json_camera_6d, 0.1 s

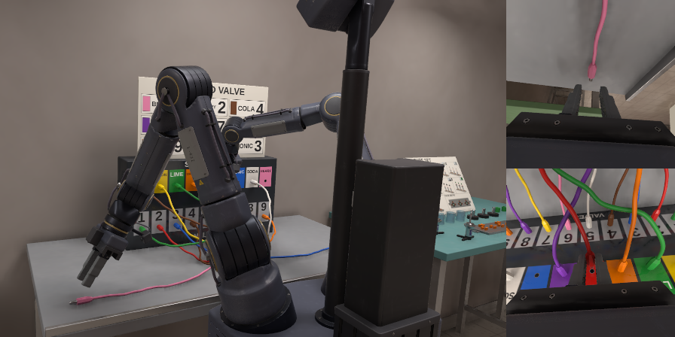R -127 53 1425, -31 76 57, -86 3 -51, 14. L -389 256 990, -47 86 -19, 59 14 -80, 29. Base. Camera 475, 5 -99 -14
{"right": {"position": [-0.127, 0.053, 1.425], "rotation": [0.404, 0.648, -0.646, -0.859, 0.027, -0.511], "gripper": 0.014}, "left": {"position": [-0.389, 0.256, 0.990], "rotation": [0.662, 0.485, 0.572, 0.586, 0.141, -0.798], "gripper": 0.029}, "base": [0.000, 0.000, 0.000]}

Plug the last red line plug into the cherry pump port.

{"right": {"position": [-0.129, 0.053, 1.426], "rotation": [0.404, 0.648, -0.646, -0.859, 0.027, -0.511], "gripper": 0.000}, "left": {"position": [-0.389, 0.256, 0.990], "rotation": [0.662, 0.485, 0.572, 0.586, 0.141, -0.798], "gripper": 0.029}, "base": [0.000, 0.000, 0.000]}
